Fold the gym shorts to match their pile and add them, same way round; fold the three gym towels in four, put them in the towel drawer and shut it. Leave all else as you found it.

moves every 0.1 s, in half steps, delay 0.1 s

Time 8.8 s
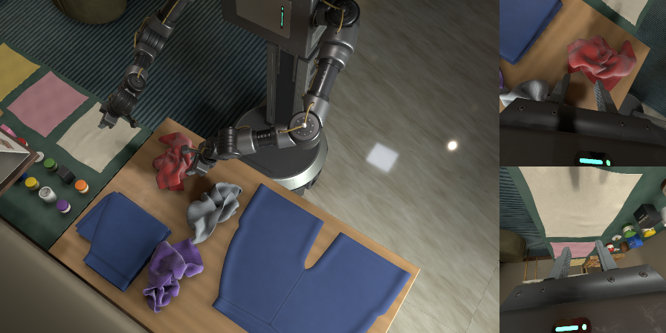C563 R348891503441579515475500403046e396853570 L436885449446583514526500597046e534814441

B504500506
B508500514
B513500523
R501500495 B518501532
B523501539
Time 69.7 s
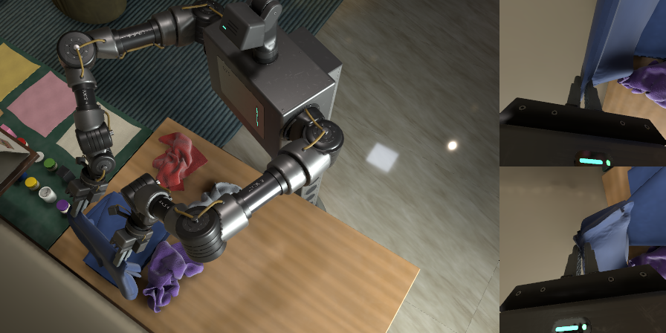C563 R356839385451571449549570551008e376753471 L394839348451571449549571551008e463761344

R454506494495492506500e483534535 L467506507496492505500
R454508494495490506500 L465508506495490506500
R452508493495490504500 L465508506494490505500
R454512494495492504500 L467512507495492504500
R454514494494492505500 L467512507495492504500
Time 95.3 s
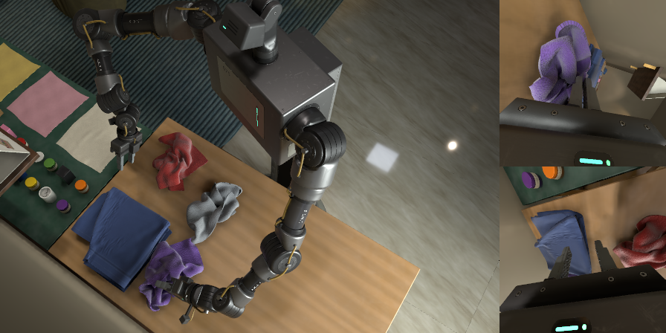C563 R378882449477591464550542576045e370785523 L411908349413537531465407512005e515846355

Le516490477
Le514488475
Le511486476
Le508484476
Le506482476
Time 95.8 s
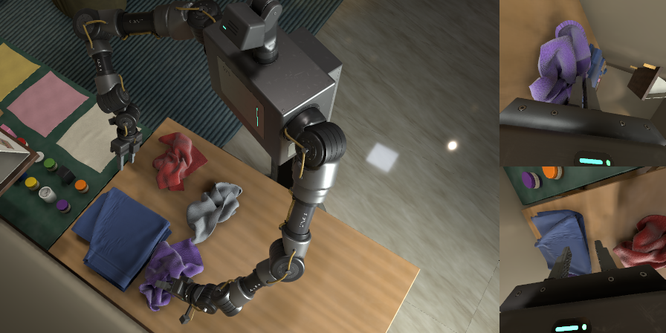C563 R378882449477591464550542576045e370785523 L411908349413537531465407512005e518843348

Le503482477
Le500482477
L502492497
L508484496
L516474492
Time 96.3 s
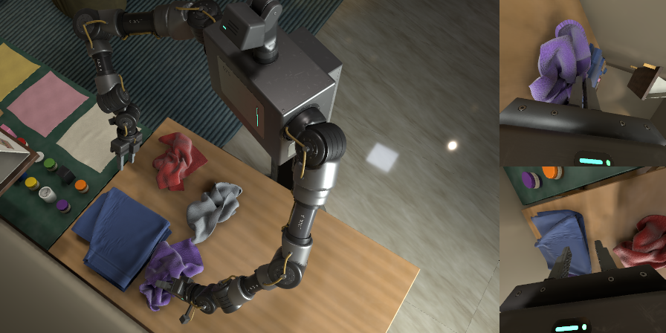C563 R378882449477591464550542576045e370785523 L411907348413537531465407512005e520839343

L522462492
L524452488498498499500e547478468
L523444493500498500500e550476468
L519440495500492503500e554484476
L515438497499484504500e558494487
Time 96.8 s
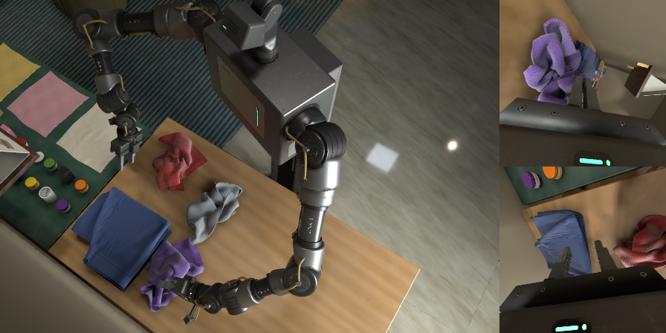C563 R379882449477591464550542576045e370785523 L416895346412538530464407512005e532835336

L514436498498478506500e556496496
L514436498499478507500
L513434500499476507500
L512434501501476506500
L512432501499476504500
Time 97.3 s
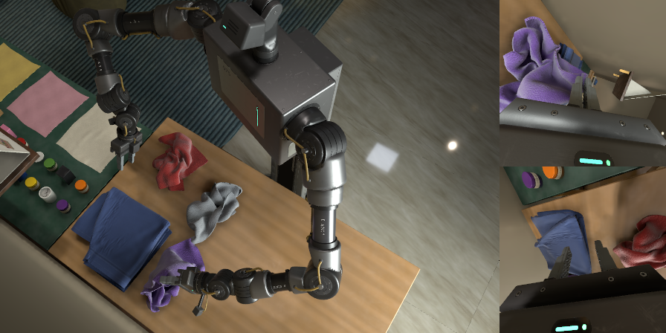C563 R379882449477591464550542576045e370785523 L420879346407534511467406506005e546834336

L510434500498478506500
L507434501499478507500
L504434498499478507500
L500434497499478507500e504506505
L500436497499480504500
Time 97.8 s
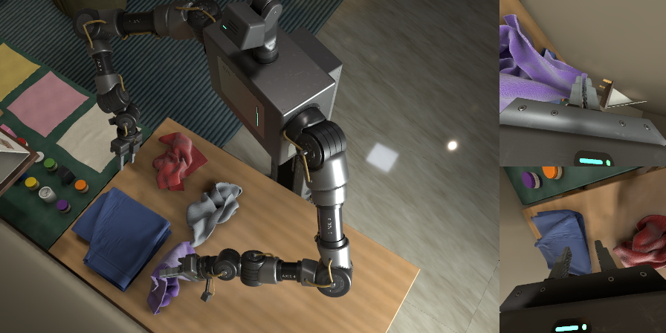C563 R379882449477591464550542576045e370785523 L422860346405529490471404500005e550835337

L498434496499482504500
L497434498499482504500
L496434499499482504500
L494434501499482504500
L494434501499482504500
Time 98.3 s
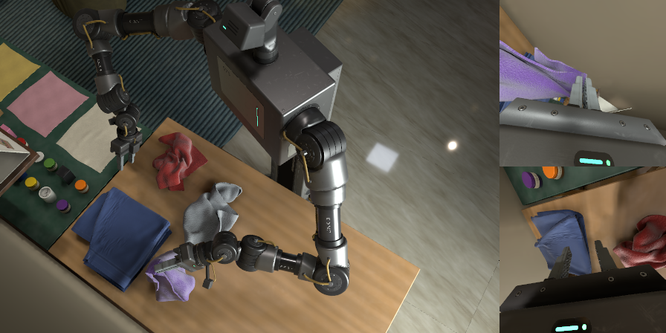C563 R379882449477591464550542576045e370785523 L422844345407526476474403496005e547838340

L493434499501482506500
L492434501499482504500
L489434501498482506500e441538550
L488434503498482506500e427544568
L488432503499482504500e410550592
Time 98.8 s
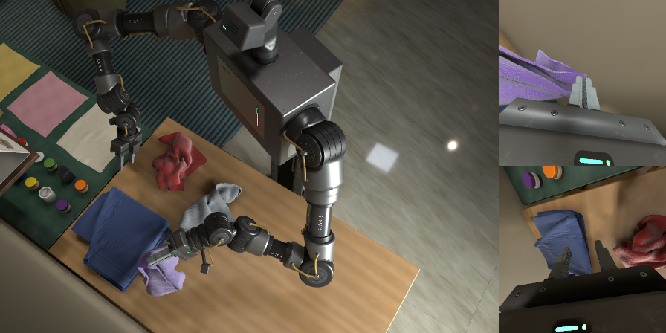C563 R379882449477591464550542576045e370785523 L420827345411522461479402493004e534847351

L488434503499482504500e388548621
L486434505498480506500e368538643
L486438505499480504500e361516650
L485442506499482504500e368492641
L489452504500486503500e393480605
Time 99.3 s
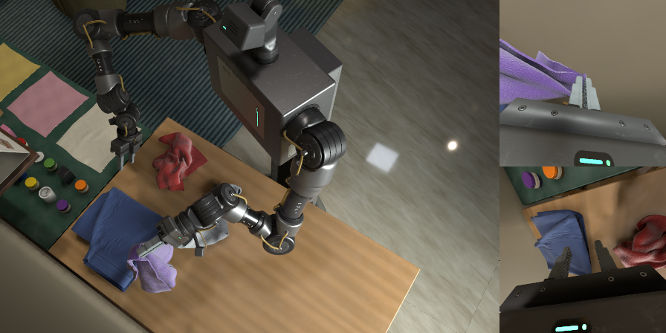C563 R378882449477591464550542576045e370785523 L416811346417519448484402490004e503853384

L492466501499488502500e424476562
L496478499499492502500e454482533
Le482492514
hold
hold
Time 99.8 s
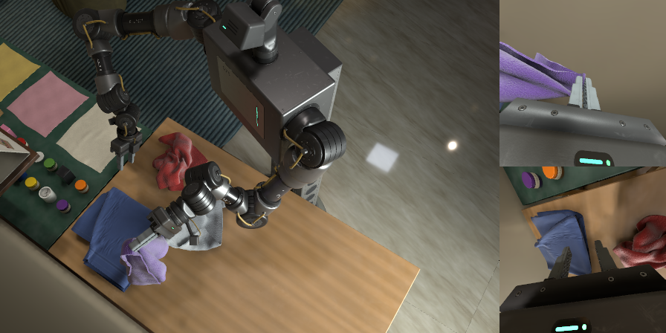C563 R379882449477591464550542576045e370785523 L415804347420517442486402490004e493850392

hold
hold
hold
hold
hold
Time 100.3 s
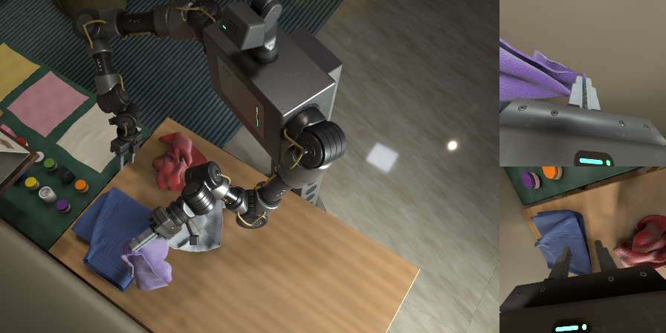C563 R378882449477591464550542576045e370785523 L414804347420517442486402490004e493850392

hold
hold
hold
hold
hold
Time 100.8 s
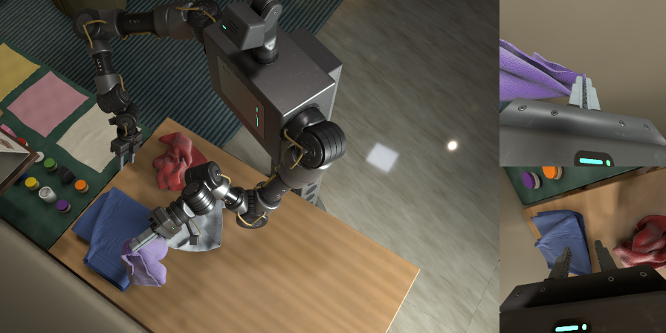C563 R378882449477591464550542576045e370785523 L414804347420517442486402490004e493850392

hold
hold
hold
hold
hold
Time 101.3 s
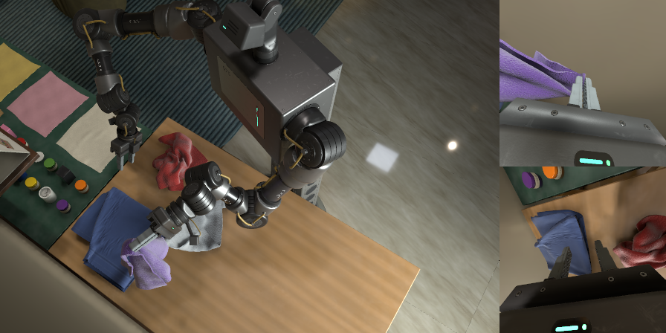C563 R378882449477591464550542576045e370785523 L414804347420517442486402490004e493850392

hold
hold
hold
hold
hold
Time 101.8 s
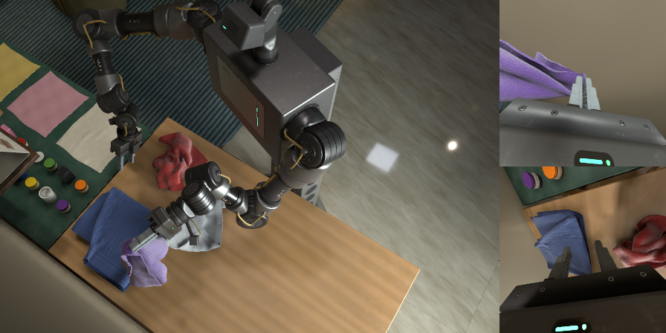C563 R378882449477591464550542576045e370785523 L414804347420517442486402490004e493850392

hold
hold
hold
hold
hold
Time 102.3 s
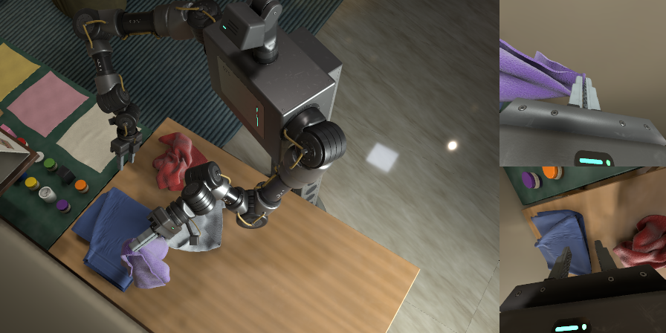C563 R378882449477591464550542576045e370785523 L414804347420517442486402490004e493850392

hold
hold
hold
hold
hold
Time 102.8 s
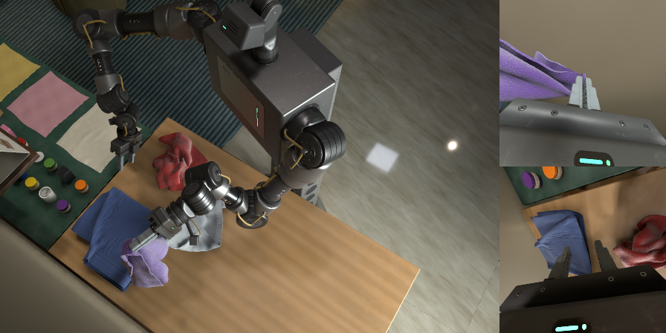C563 R378882449477591464550542576045e370785523 L414804347420517442486402490004e493850392

hold
hold
hold
hold
hold
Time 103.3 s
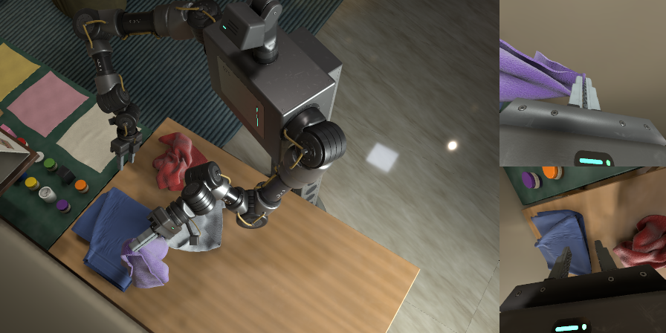C563 R378882449477591464550542576045e370785523 L414804347420517442486402490004e493850392

hold
hold
hold
hold
hold
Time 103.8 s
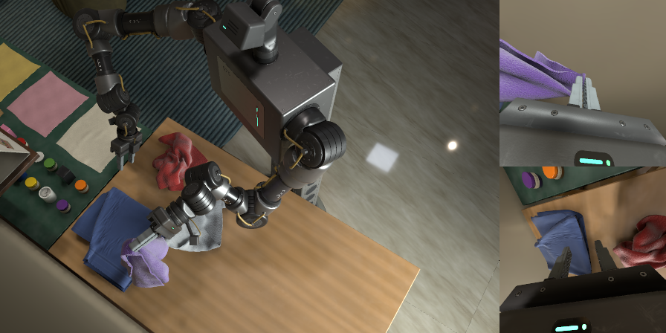C563 R378882449477591464550542576045e370785523 L414804347420517442486402490004e493850392

hold
R502500494499496502500
R504498488496490505500
R508498481493484509500
R511496476491480511503
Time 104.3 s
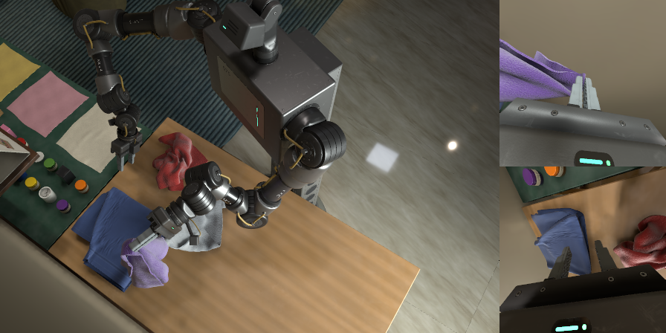C563 R379882447476589461543546578045e370786524 L414804347420517442486402490004e493850392

R513496470487474513500
R514496465486472515500
R513496467486472515500
R514496465486472515500
R514496465486472515500
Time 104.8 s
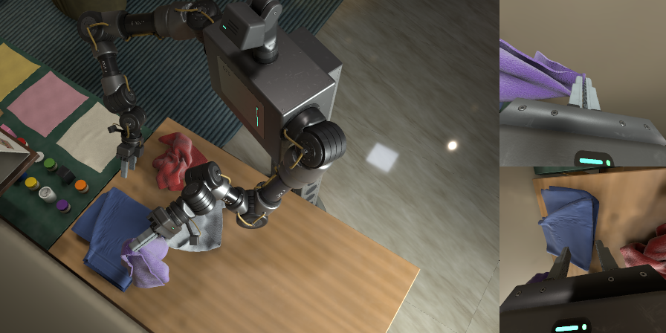C563 R382881439477582447521557580048e372791527 L414804347420517442486402490004e493850392

R516496467486470515503
R516494467485470513500
R516496467485472513504
R516496467486472515500
R517494465486470515500e503514490
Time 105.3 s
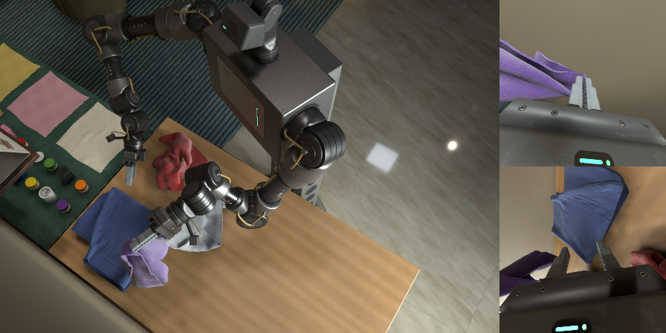C563 R386880430483572432492567573052e374797528 L415804347420517442486402490004e493850392

R517496468486470515500e501510488
R517496468486472515500
R517496468486472515503
R517496468487472513500
R517496468487472513500
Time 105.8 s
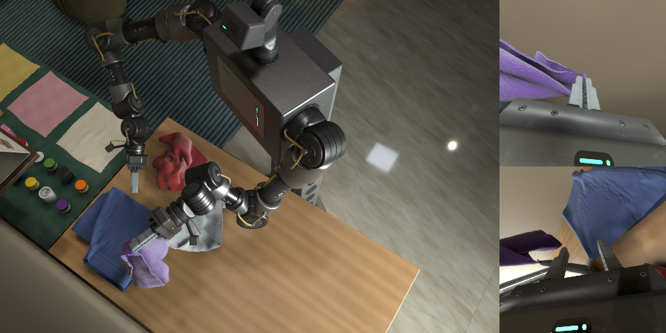C563 R391879421495560420463573558055e374800524 L415804347420517442486402490004e493850392

R519496469486472515500
R519496469486470515500
R519496469486470515503
R517494468486472515500
R519496469487472513500
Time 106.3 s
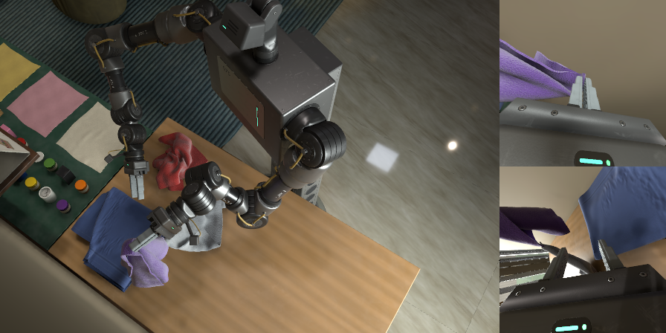C563 R395878413509551414441572536058e374802519 L415804347420517442486402490004e493850392

R519496469487472513500
R519496469486472515500e497500465
R518496471486472515500
R518496471486470515504
R518496471487470513500
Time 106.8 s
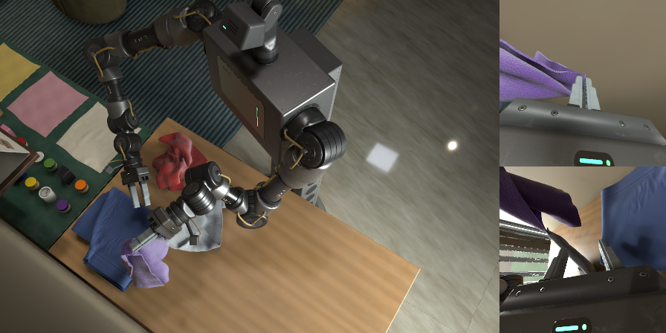C563 R400877406524543413427567513058e374803510 L415804347420517442486402490004e493850392

R519496472487472513500
R519496472486472515500
R519498472486472515500
R518498474487474513500
R516498477490478510503
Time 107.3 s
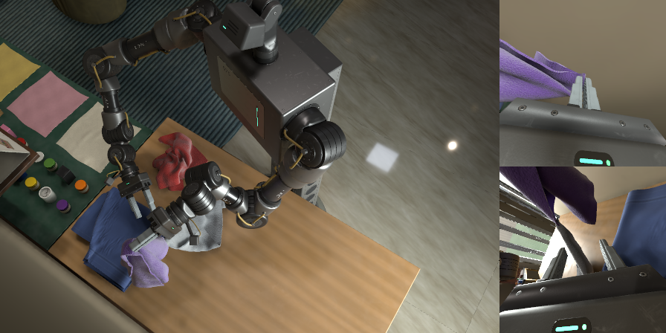C563 R405876397543536417419556483062e375804499 L415804347420517442486402490004e493850392

R513498483493482509500
R509498489494486508500
R505498494
hold
R500500500
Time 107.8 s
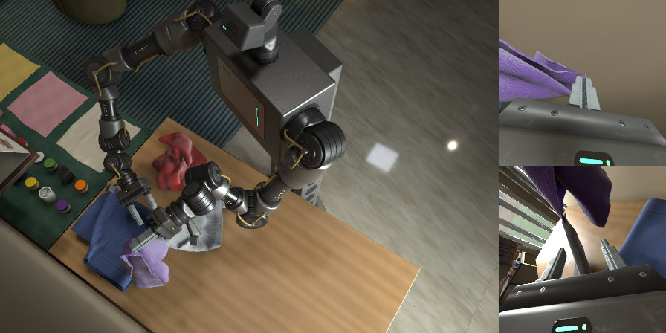C563 R407876394549535420418551472065e375804495 L414804347420517442486402490004e493850392

hold
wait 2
R508500493
R518500486500500500497
R527502478
R533504470
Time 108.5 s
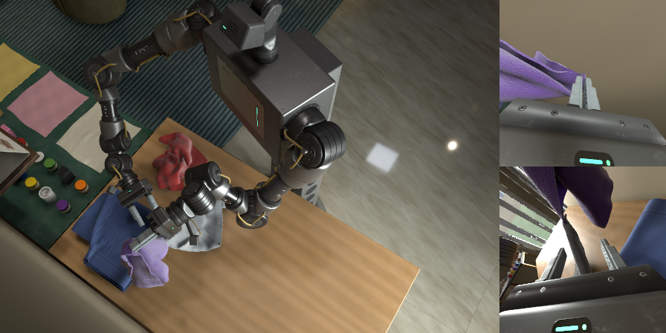C563 R409876393549535420418551472065e376805493 L414804347420517442486402490004e493850392

R538506464
R542508459
R539512459e519514456
R535512459500500500495
R532514459
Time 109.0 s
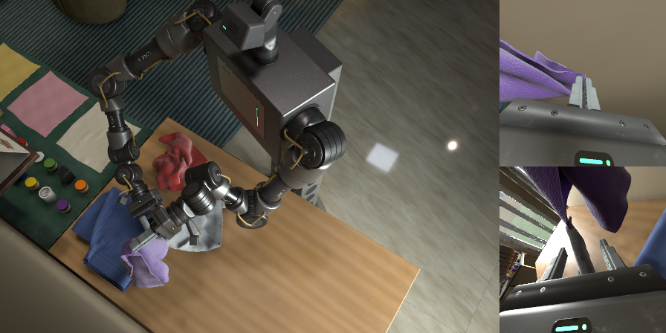C563 R419878383549535420419551472057e381809483 L414804347420517442486402490004e493850392

R527516462
R521516470
R512510479
R506506489
hold
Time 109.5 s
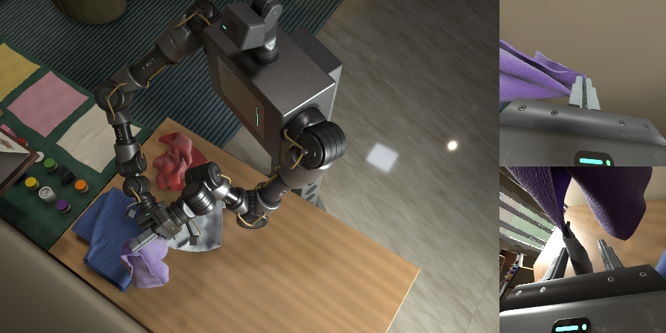C563 R424882375549535420419551472057e385813476 L415804347420517442486402490004e493850392

hold
R500498500
hold
hold
R500500500500500500473
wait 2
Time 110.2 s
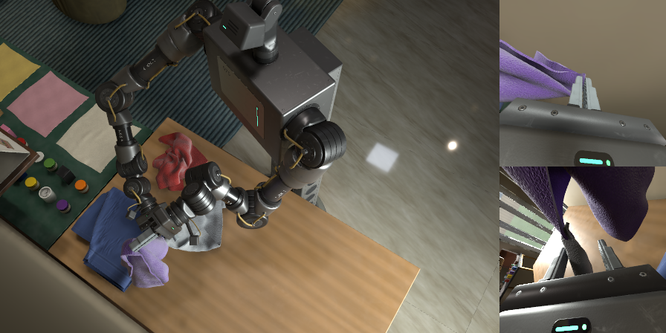C563 R424882374549535420419551472053e385813476 L415804347420517442486402490004e493850392

hold
hold
hold
R500500500500500500490
R500500500500500500490
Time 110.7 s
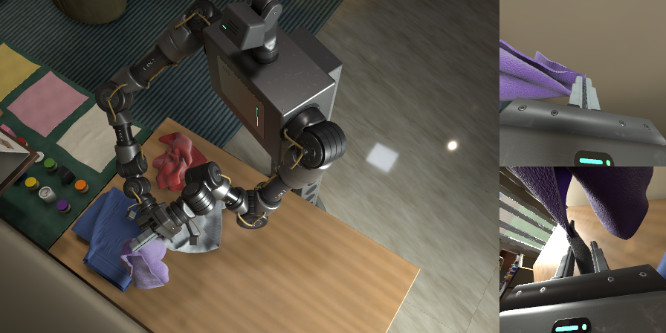C563 R424882374549535420419551472023e385813476 L415804347420517442486402490004e493850392

R502500501500500500490
R502498501500500500490
R500498500500500500492
R500500500500500500495
R500500500500500500495
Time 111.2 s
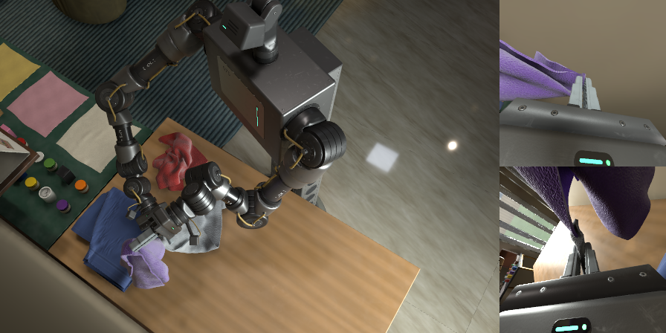C563 R424882375549535420419551472010e385813476 L415804347420517442486402490004e493850392

hold
hold
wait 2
R500500500500500500490
hold
hold
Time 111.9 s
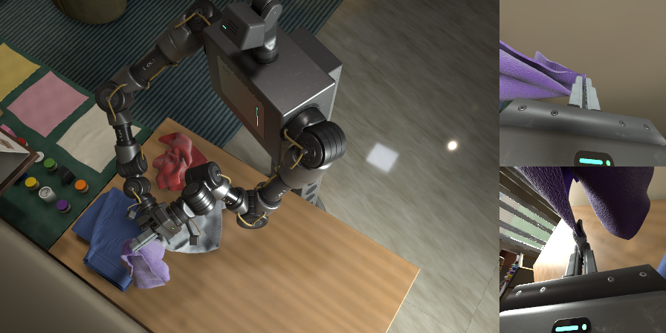C563 R424882375549535420419551472005e385813476 L415804347420517442486402490004e493850392

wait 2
R502502501
R503506502
R502510504
R502512504
R502514507
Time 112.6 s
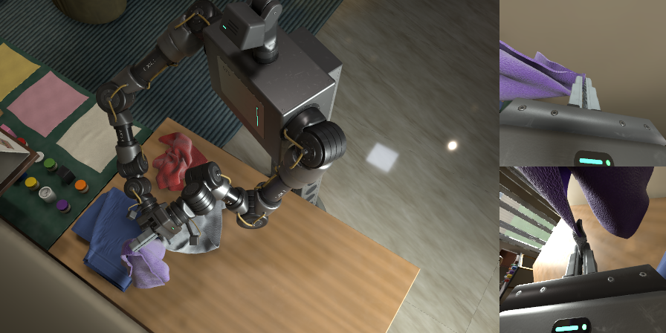C563 R424884375549535420419551472005e386814476 L415804347420517442486402490005e493850392

R504514508
R504516508
R504518508
R504518508
R502516507
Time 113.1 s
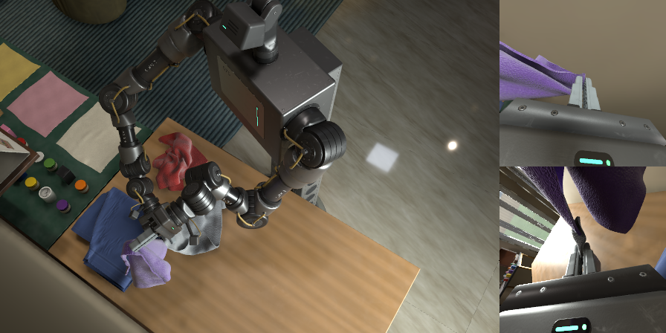C563 R425888377549535420419551472005e387817477 L415805347420517442486402490005e493850392

R504514505
R504514505
R504512505
R502510504
hold
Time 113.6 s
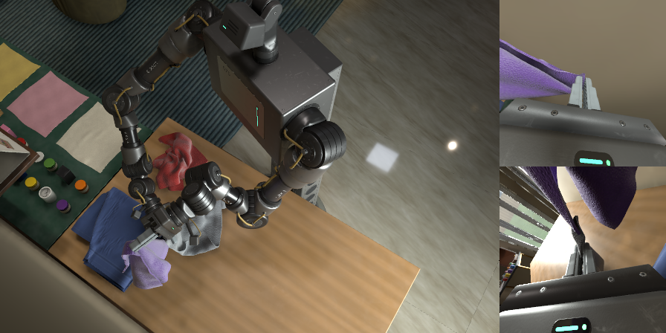C563 R426891378549535420419551472005e389819478 L415805347420518443485402490005e493850392

hold
hold
R500502503
hold
hold
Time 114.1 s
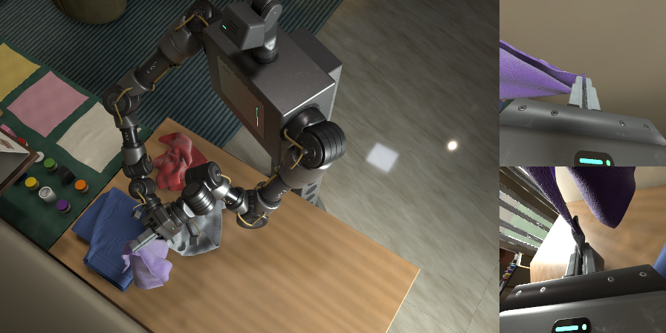C563 R426891378549535420419551472005e389819478 L415805347420518443485402490005e493850392

hold
hold
hold
R502504504
hold
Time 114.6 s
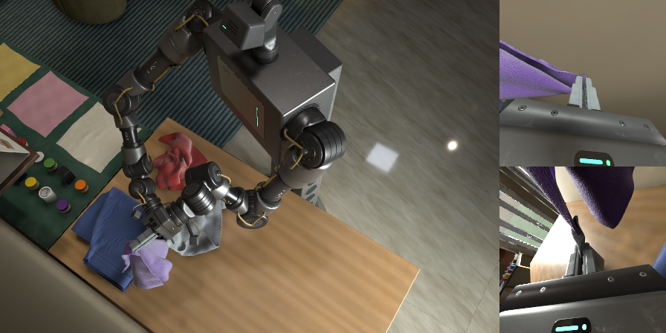C563 R426891378549535420419551472005e389819478 L415805347420518443485402490005e493850392

R504508505
R504510508
R505512509
R504514511
R506516512 L500496500500498503490
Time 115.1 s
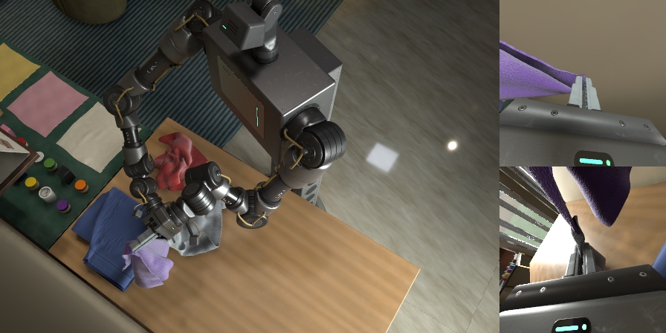C563 R426892379549534420419551472005e389821479 L415805347420518443485402490005e493850392

R506516512
R504514511
R504514511
R505514509
R504512508
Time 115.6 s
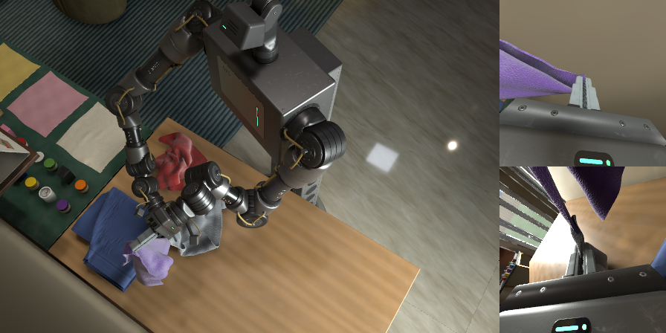C563 R427894381549534420419551472005e390822480 L414805347420518442485402490004e493850393

R502510507
R502510507
hold
hold
L501492498
